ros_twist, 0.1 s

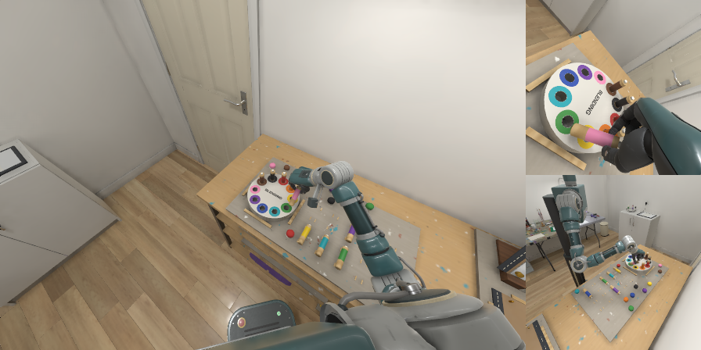R 494 -232 124, 14 -15 -98, 72 69 -1, 7, tips 15 31 125, 15 62 125, 7 44 64, -10 41 57, -21 41 52. Base. Camera 127 -19 716, 62 -12 -78, -19 -98 0

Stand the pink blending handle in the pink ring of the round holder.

twist: {linear: {x: 0.116, y: 0.225, z: 0.044}, angular: {x: -0.69, y: -0.73, z: -0.01}}
gripper: {position: 0.000}
thumb: {thumb_x: 0.000, thumb_y: 0.000, thumb_z: 0.000}
index: {index_x: 0.000, index_y: 0.000, index_z: 0.000}
middle: {middle_x: 0.000, middle_y: 0.000, middle_z: 0.000}
ring: {ring_x: 0.000, ring_y: 0.000, ring_z: 0.000}
little: {little_x: 0.000, little_y: 0.000, little_z: 0.000}
cmd_vel: {linear: {x: 0.000, y: 0.000}, angular: {z: 0.00}}
